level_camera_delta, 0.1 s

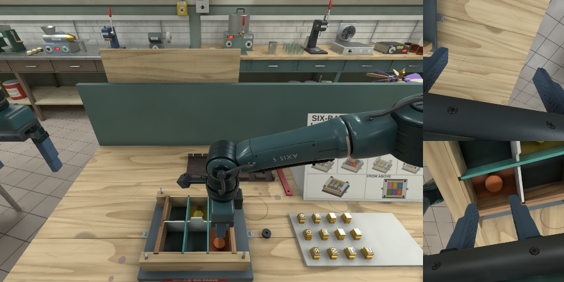R 22 467 294, 0 100 0, 0 0 100, 41. L -371 279 304, 0 100 1, -100 0 0, 110. Base. Head 0 36. Camera 594, 0 59 81, 100 0 0

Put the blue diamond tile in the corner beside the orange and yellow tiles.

R500491500500500500500 L500500500 B500500500
